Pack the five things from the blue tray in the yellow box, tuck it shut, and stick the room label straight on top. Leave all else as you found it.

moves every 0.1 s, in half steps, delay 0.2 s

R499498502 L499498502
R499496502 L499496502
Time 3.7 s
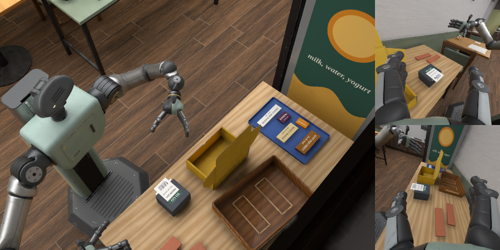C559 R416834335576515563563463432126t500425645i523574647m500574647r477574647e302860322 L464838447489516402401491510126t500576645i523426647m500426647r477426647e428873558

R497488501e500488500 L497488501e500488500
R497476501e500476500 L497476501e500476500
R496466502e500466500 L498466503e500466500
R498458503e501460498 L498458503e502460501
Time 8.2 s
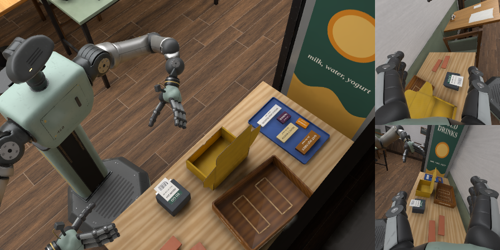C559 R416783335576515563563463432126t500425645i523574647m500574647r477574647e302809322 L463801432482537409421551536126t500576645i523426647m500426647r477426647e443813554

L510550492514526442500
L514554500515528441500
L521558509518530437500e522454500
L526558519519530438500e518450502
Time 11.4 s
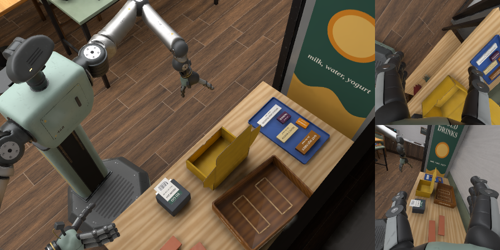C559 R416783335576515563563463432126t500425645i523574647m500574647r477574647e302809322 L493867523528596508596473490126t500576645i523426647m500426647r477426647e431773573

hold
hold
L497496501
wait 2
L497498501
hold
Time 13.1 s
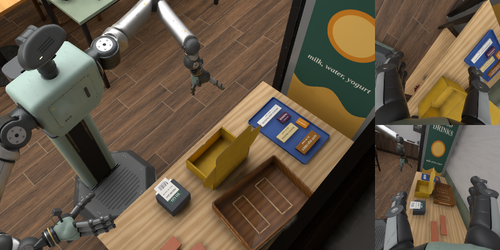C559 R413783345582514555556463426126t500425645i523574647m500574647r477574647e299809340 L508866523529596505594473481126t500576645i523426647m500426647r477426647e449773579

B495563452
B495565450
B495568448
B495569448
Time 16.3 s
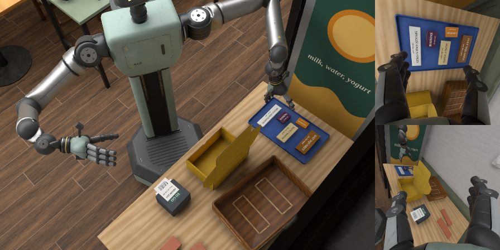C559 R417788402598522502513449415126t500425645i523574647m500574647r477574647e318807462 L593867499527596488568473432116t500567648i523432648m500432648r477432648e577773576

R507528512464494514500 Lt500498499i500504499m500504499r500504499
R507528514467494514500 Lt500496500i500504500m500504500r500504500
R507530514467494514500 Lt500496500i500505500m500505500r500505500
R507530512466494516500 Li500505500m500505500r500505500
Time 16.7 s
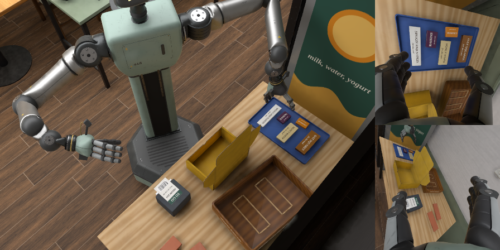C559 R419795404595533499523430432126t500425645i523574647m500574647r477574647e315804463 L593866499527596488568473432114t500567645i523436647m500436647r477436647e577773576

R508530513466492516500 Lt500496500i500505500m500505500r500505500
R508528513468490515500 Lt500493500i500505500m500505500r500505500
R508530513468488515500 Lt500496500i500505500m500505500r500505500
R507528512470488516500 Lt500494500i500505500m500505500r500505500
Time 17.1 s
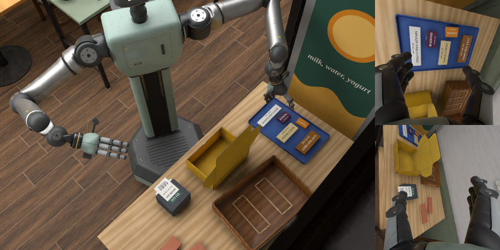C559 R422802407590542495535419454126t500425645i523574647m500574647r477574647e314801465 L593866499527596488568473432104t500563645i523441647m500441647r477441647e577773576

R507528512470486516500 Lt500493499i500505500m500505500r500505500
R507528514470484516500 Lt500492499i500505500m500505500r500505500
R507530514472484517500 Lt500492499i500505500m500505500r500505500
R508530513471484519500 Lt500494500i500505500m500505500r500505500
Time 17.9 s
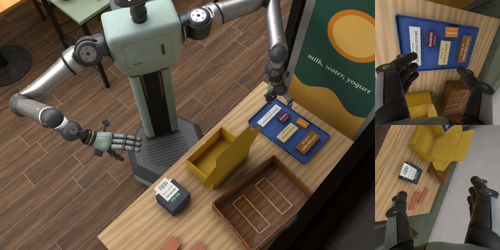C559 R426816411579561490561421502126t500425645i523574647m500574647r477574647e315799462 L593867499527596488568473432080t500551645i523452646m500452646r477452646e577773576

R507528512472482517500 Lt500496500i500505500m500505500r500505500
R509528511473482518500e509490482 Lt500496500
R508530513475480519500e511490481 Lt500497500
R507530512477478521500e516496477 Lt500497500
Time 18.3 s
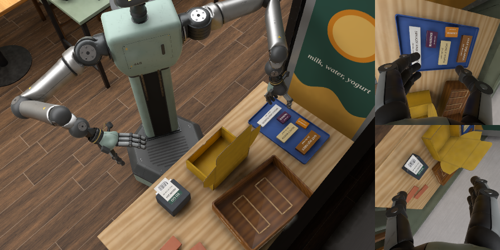C559 R427822413572568486569433527126t500425645i523574647m500574647r477574647e317800459 L593866499527596488568473432071t500547645i523458646m500458646r477458646e577773576

R508530513478478519500e519492474 Lt500496500i500502500m500502500r500502500
R507528512479478520500e515480474 Lt500490500i500506500m500506500r500506500
R508528513479476520500e519482472 Lt500499500i500501500m500501500r500501500
R508528513478476519500e519488474 Lt500499500i500499500m500499500r500499500
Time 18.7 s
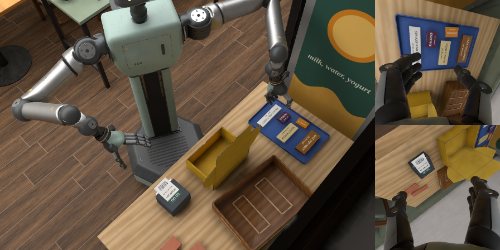C559 R429830416563576485572450549126t500425645i523574647m500574647r477574647e320797455 L593867499527596488568473432066t500544645i523460646m500460646r477460646e577773576

R508530513478476519500e522486474 Lt500502500
R507530512478478522500e522480471
R507530512479478520500e524478471
R508530513479476520500e524478471
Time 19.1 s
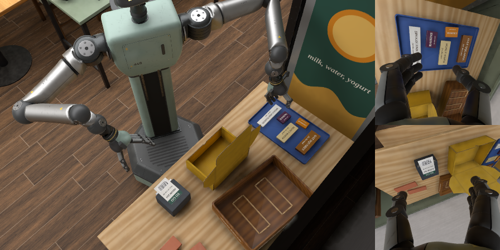C559 R431837418554582482567471568126t500425645i523574647m500574647r477574647e323794449 L593866499527596488568473432063t500541645i523460646m500460646r477460646e577773576

R508530513482474519500e530478469
R508528513486474522500e532478466
R507530512486474522500e539476466
R508530510486472522500e539470466
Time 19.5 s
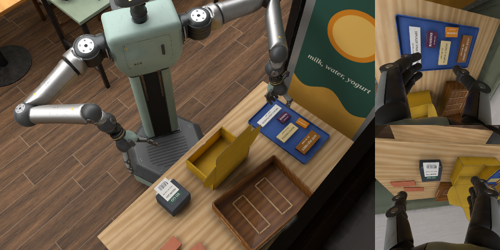C559 R433844420544587479556491583126t500425645i523574647m500574647r477574647e329789443 L593867499527596488568473432064t500542645i523460646m500460646r477460646e577773577

R507530512488472521500e544464467
R508528513488472521500e547464466
R507528512488472521500e554466469
R507530512487472523500e558464467
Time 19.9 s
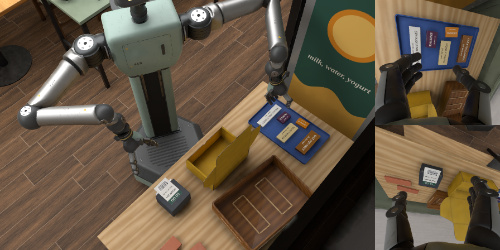C559 R435851422534592479537508593126t500425645i523574647m500574647r477574647e337782436 L593867499527596488568473432064t500542645i523460646m500460646r477460646e577773576

R507530512488474521500e563460467
R508528510488474521500e564464473
R507526512489476519500e567472475
R504518508493482514500e553478482
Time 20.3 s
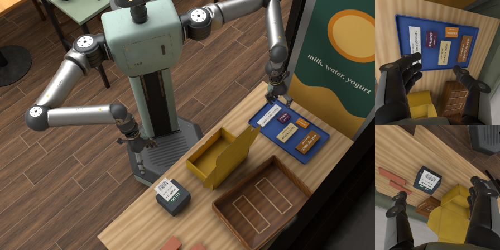C559 R437858424523594476514521597126t500425645i523574647m500574647r477574647e349774429 L594867499527596488568473432064t500542645i523460646m500460646r477460646e577774577

R501512506496488509500e535484490
hold
hold
hold
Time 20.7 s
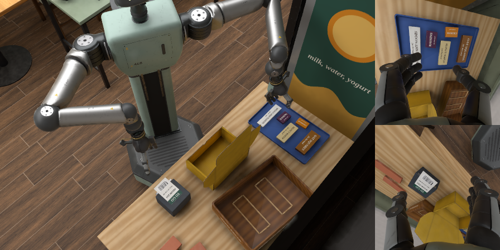C559 R439862426517595474500527596126t500425645i523574647m500574647r477574647e360769425 L594867499527596488568473432064t500542645i523460646m500460646r477460646e577773576

hold
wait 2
R496498502
hold
R496498502
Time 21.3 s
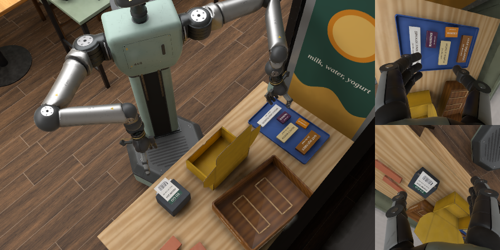C559 R439862426517595474500526596126t500425645i523574647m500574647r477574647e361769425 L594867499527596488568473432064t500542645i523460646m500460646r477460646e577773577

hold
hold
L507506493
L521516480501500503500
L539532463502500504500
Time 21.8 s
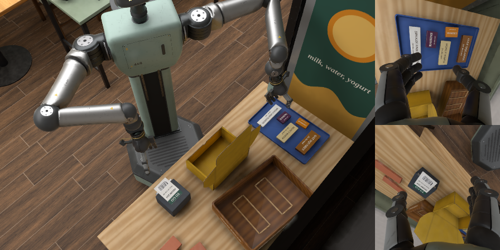C559 R438861426517595474500526596126t500425645i523574647m500574647r477574647e360769425 L594867499527596488568473432064t500542645i523460646m500460646r477460646e577773577

L555544450501500506500
L564550439503502507500
L565550438503502507500
L566552436501500506500
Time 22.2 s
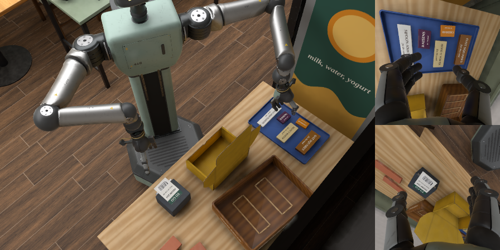C559 R438861426517595474500526596126t500425645i523574647m500574647r477574647e360769425 L602874491524597489569476432064t500542645i523460646m500460646r477460646e581775567

L567552439501500506500
L566552441501502506500
L561546444501502506500
L542534458
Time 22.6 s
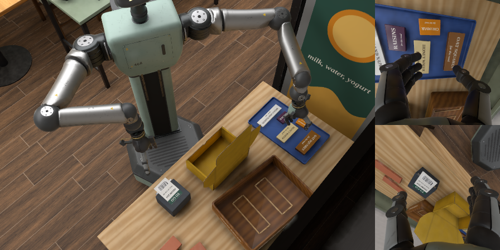C559 R438861426517595474500526596126t500425645i523574647m500574647r477574647e360769425 L617886477518598491570481431064t500542645i523460646m500460646r477460646e584781547

L525518473500500500500
L511506491
hold
hold
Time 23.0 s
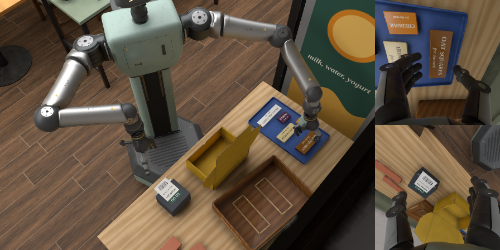C559 R438862426517595474500526596126t500425645i523574647m500574647r477574647e360769425 L627894467514599492570484430064t500542645i523460646m500460646r477460646e583787530

hold
L500504500502500504500
L503512499504500508500
L504522498507500514500
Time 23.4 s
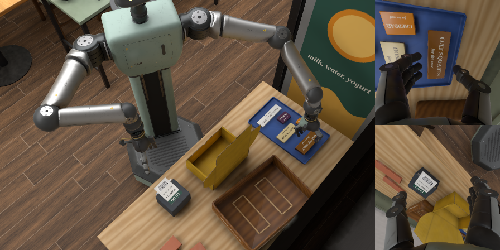C559 R438861426517595474500526596126t500425645i523574647m500574647r477574647e360769425 L628895467515599492570484430064t500542645i523460646m500460646r477460646e583787529

L504532498511500519500e464532395
L502534497511500517500e451538386
L503528495506500509500
L500524500502500504500
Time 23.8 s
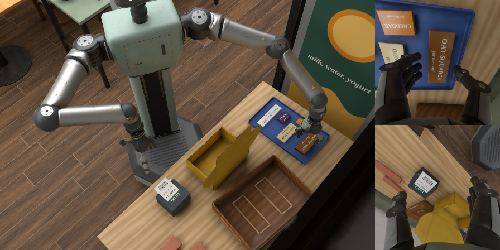C559 R438861426517595474500526596126t500425645i523574647m500574647r477574647e360769425 L629901467504600498571496430064t500542645i523460646m500460646r477460646e579792515

L498516503
hold
L497500505
hold
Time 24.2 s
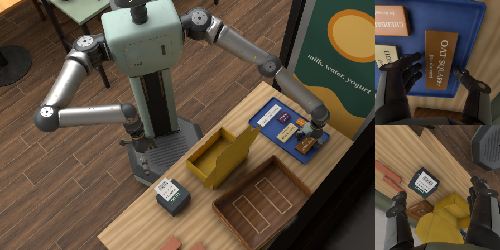C559 R438862426517595474500526596126t500425645i523574647m500574647r477574647e360769425 L630906466499600500571501429064t500542645i523460646m500460646r477460646e571801501

hold
hold
hold
hold
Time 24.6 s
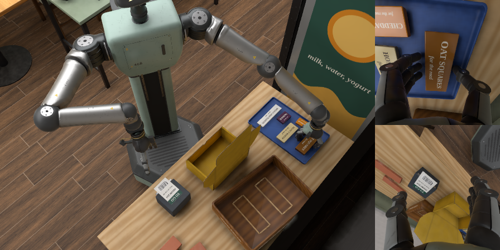C559 R438861426517595474500526596126t500425645i523574647m500574647r477574647e360769425 L630907466499600500571501429064t500542645i523460646m500460646r477460646e570801501

L492494504
hold
L495494504
hold
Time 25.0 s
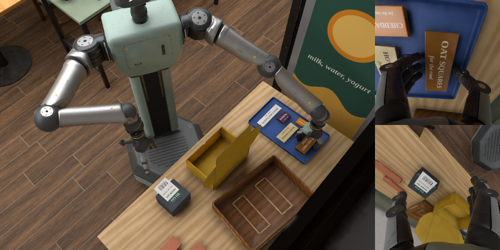C559 R438861426517595474500526596126t500425645i523574647m500574647r477574647e360769425 L630907466499600500571501430064t500542645i523460646m500460646r477460646e571800502

hold
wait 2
L495498504
L495500504
L496502502
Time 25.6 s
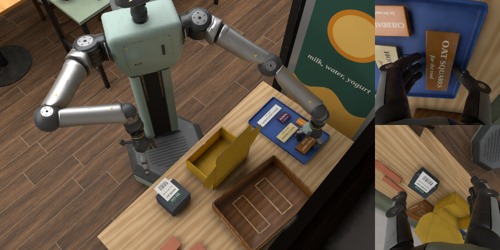C559 R438861426517595474500526596126t500425645i523574647m500574647r477574647e360769425 L629906466499600500571501430064t500542645i523460646m500460646r477460646e571800502

L496502502
L495502504
L496496502
L495496504
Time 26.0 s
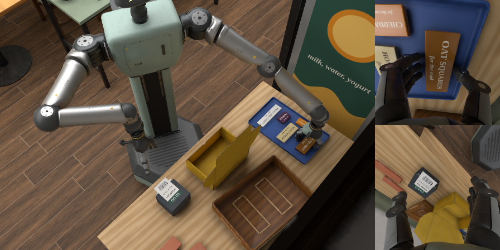C559 R438861426517595474500526596126t500425645i523574647m500574647r477574647e360769425 L629907466499600500571501430064t500542645i523460646m500460646r477460646e570801501

hold
hold
L496496502
hold
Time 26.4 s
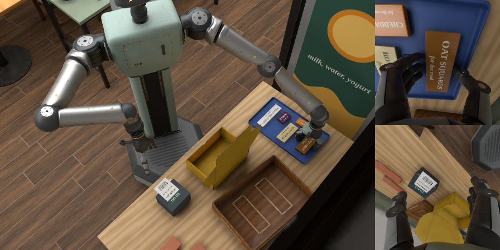C559 R438861426517595474500526596126t500425645i523574647m500574647r477574647e360769425 L629907466499600500571501429064t500542645i523460646m500460646r477460646e571801502

hold
hold
L495498504500502500500t500499500i500501500m500501500r500501500
Lt500496500i500504500m500504500r500504500
L496498502t500492500i500508500m500508500r500508500
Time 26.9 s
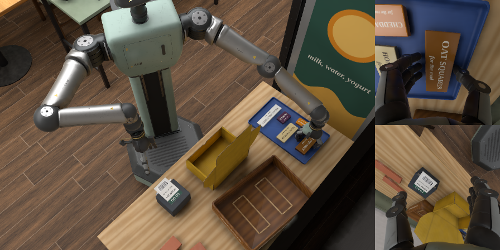C559 R438861426517595474500526596126t500425645i523574647m500574647r477574647e360769425 L629907466499600500571501430064t500542645i523460646m500460646r477460646e570801501

Lt500495500i500510500m500506500r500506500
Lt500501500i500505500m500505500r500505500
Lt500502500i500505500m500505500r500505500
Lt500498500i500501500m500501500r500501500
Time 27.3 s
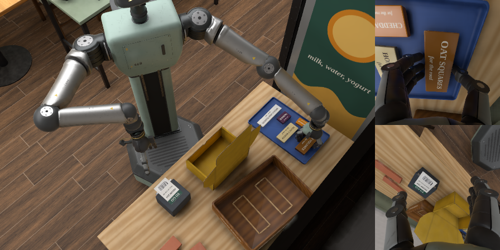C559 R438861426517595474500526596126t500425645i523574647m500574647r477574647e360769425 L630907466499600501570501429055t500538645i523464646m500465646r477465646e570802501

L496498502500500500500t500493499i500503500m500502500r500502500
L496498502t500488498i500504499m500503499r500503499
Lt500487498i500505499m500505499r500504499
Li500506499m500506499r500506499
L495492504i500506499m500507499
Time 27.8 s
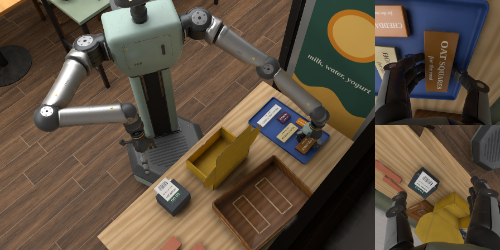C559 R438861426517595474500526596126t500425645i523574647m500574647r477574647e360769425 L630907466499600501570501429052t500537645i523467646m500467647r477468647e569802500

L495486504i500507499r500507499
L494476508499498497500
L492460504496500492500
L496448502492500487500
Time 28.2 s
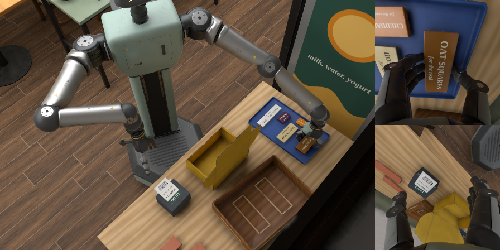C559 R438861426517595474500526596126t500425645i523574647m500574647r477574647e360769425 L629906467499600501571501429050t500536645i523468646m500468646r477468646e570801501

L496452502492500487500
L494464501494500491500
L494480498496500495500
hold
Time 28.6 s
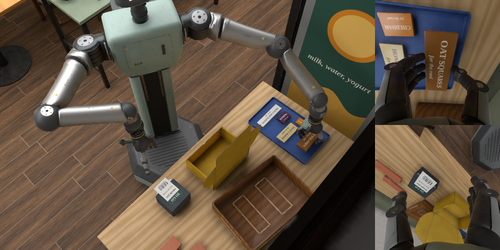C559 R438861426517595474500527596126t500425645i523574647m500574647r477574647e360769425 L629897467508600496570492430050t500536645i523468646m500468646r477468646e580790519

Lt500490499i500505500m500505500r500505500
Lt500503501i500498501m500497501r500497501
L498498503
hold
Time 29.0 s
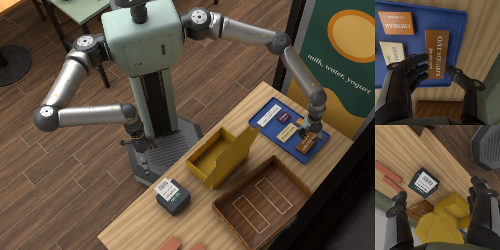C559 R438862426517595474500526596126t500425645i523574647m500574647r477574647e360769425 L629896466509599495570490430033t500525643i523474646m500474646r477475646e581789522

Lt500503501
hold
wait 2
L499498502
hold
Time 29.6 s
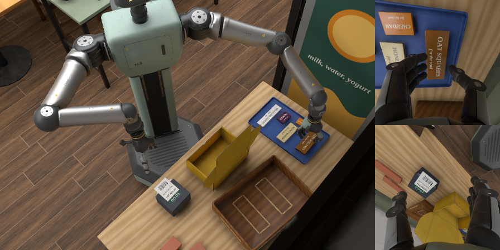C559 R438861426517595474500526596126t500425645i523574647m500574647r477574647e360769425 L629896467509599495570490430043t500531645i523471646m500470646r477471646e581789522

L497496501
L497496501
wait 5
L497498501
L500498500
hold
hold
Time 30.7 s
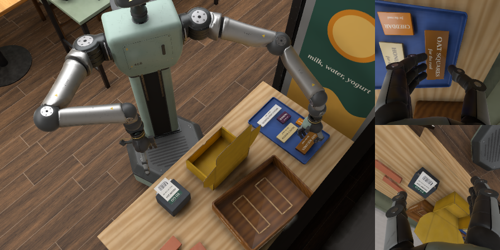C559 R438861426517595474500526596126t500425645i523574647m500574647r477574647e360769425 L630896466509599495570490430043t500531645i523471646m500470646r477471646e581789522

L496498502t500501500i500499500r500499500
L497500501502498501500t500504500i500495500m500496500r500496500
L499504502502498504500t500508500i500492500m500492500r500492500
L499508502503498507500t500510500i500489500m500490500r500490500
L499508502503498507500m500492500
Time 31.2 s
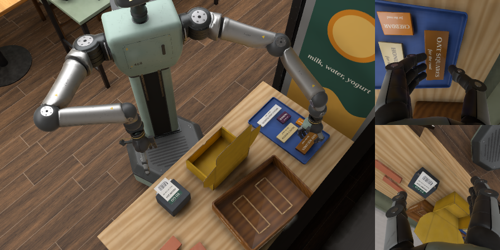C559 R438861426517595474500526596126t500425645i523574647m500574647r477574647e360769425 L630897466508600496571491430046t500533645i523469646m500469646r477469646e581789520

L499508502504498505500i500495500
L499508502506498506500t500503500
L497510501503498507500
L497516505503498507500
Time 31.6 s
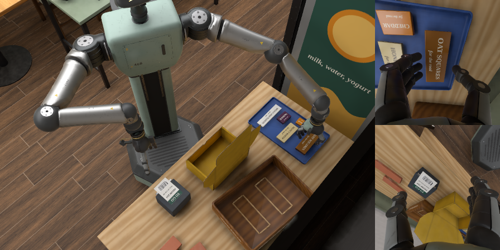C559 R438861426517595474500526596126t500425645i523574647m500574647r477574647e360769425 L630899466503600498572497431063t500541645i523460646m500460647r477460646e578792513

L498518503
L497522498
L497526501
L495520504
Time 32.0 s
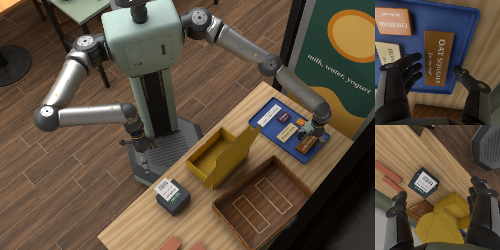C559 R438861426517595474500526596126t500425645i523574647m500574647r477574647e360769425 L631903466499600500573501432064t500542645i523460646m500460646r477460646e571799502

L495510504500500500500
hold
L496500502
hold
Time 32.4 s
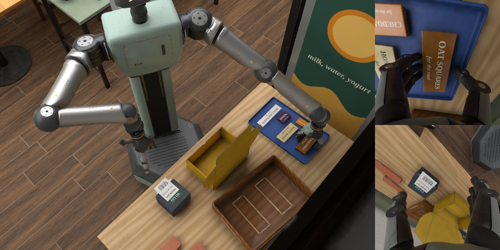C559 R438861426517595474500526596126t500425645i523574647m500574647r477574647e360769425 L631907466499600501573501432064t500542645i523460646m500460646r477460646e567804498

Lt500498500i500502500m500502500r500502500
Lt500495500i500505500m500505500r500505500
Lt500491500i500509500m500509500r500509500
Lt500490500i500511500m500510500r500505500
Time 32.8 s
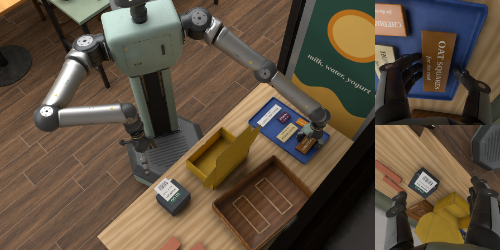C559 R438861426517595474500526596126t500425645i523574647m500574647r477574647e360769425 L631907466499600500573501432064t500541645i523460646m500460646r477461646e567805498

Lt500495500i500505500m500505500r500499500
Lt500495500i500505500m500505500
Lt500497499i500501500m500501500r500502500
Lt500493499i500503500m500503500r500506500
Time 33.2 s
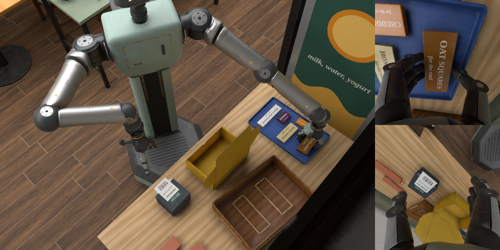C559 R438861426517595474500526596126t500425645i523574647m500574647r477574647e360769425 L631907466499600500573501432053t500537645i523466646m500467647r477465647e567805498

Lt500488498i500505499m500505499r500508499
Li500506499m500506499r500506499
Lt500488498i500507499m500507499r500506499
hold
hold
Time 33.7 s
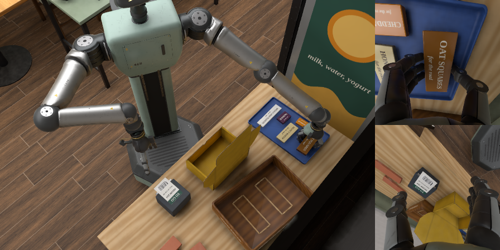C559 R438861426517595474500526596126t500425645i523574647m500574647r477574647e360769425 L631907466499600500573501432051t500536645i523466646m500467647r477468646e567805498

L495494504
L494488506e517478514
L493476507498498496500e544452546
L494458506496498492500e554440574
L496446502493500488500e548448583
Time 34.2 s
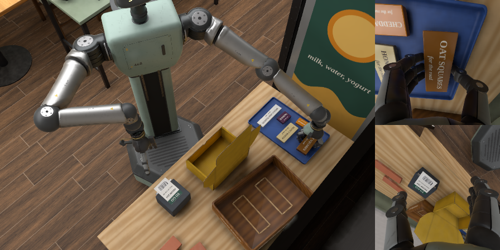C559 R438862426517595474500526596126t500425645i523574647m500574647r477574647e360769425 L631907466499600501573501432050t500536645i523467646m500467647r477468646e569803499

L494452501492502487500
L493464500492502490500
L494482498
L496494499
